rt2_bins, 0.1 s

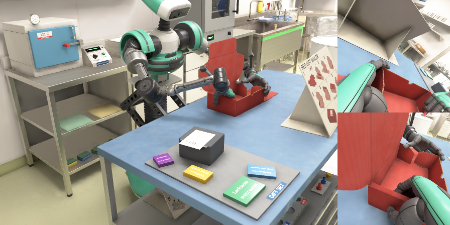R 506 -116 886, -39 3 -92, 3 100 2, 6, tips 16 39 121, 21 60 123, 4 61 123, -12 68 121, -28 63 109. L 560 92 926, 6 -98 -19, -99 -8 7, 96, tips 17 27 115, 23 -122 113, 4 -122 115, -12 -123 111, -28 -116 93. Base. Camera 1266 -1239 1424, -64 66 -39, 73 68 -3

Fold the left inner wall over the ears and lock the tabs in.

0 128 128 128 128 128 128 255 128 129 127 128 127 128 128 127 128 128 127 127 128 127 128 128 128 128 128 128 128 0 128 128 128 128 129 129 128 129 129 128 128 128 128 131 130 128 128 128
